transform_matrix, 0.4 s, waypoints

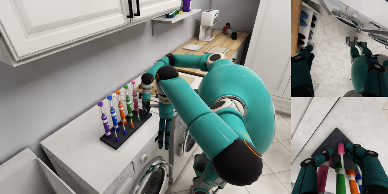R 459 -62 52, 13 9 -99, -45 90 2, 29, tips 0 -23 145, 12 23 147, -12 23 146. L 246 312 277, 0 1 -100, 0 -100 -1, 126, tips 0 75 145, 12 -74 147, -12 -74 147. Base. Camera 161 804 772, 26 -79 -55, -96 -26 -7
right matrix: -0.886 -0.445 0.127 0.459 -0.437 0.895 0.090 -0.062 -0.154 0.024 -0.988 0.052; gripper: 0.029; thumb: 0.000 -0.023 0.145; index: 0.012 0.023 0.147; middle: -0.012 0.023 0.146
left matrix: 1.000 0.002 0.001 0.246 0.002 -1.000 0.009 0.312 0.001 -0.009 -1.000 0.277; gripper: 0.126; thumb: 0.000 0.075 0.145; index: 0.012 -0.074 0.147; middle: -0.012 -0.074 0.147
base: 0.000 0.000 0.000

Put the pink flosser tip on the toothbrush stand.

right matrix: -0.886 -0.445 0.127 0.458 -0.437 0.895 0.090 -0.061 -0.154 0.024 -0.988 0.057; gripper: 0.021; thumb: 0.000 -0.019 0.145; index: 0.012 0.018 0.147; middle: -0.012 0.019 0.146
left matrix: 1.000 0.002 0.000 0.246 0.002 -1.000 0.009 0.312 0.000 -0.009 -1.000 0.277
